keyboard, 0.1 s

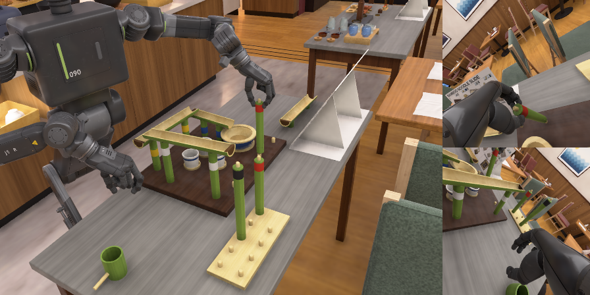R -295 620 794, 0 100 0, 100 0 5, 37, tips 15 21 125, 24 72 126, 6 73 125, -10 41 66, -22 39 59. L 88 566 1135, 0 100 0, -97 0 26, 18, tips 16 -29 124, 24 -64 125, 5 -61 125, -11 -43 56, -22 -42 51. Base. Camera 801, -3 54 84, 100 6 0

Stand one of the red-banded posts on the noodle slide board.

L> x15
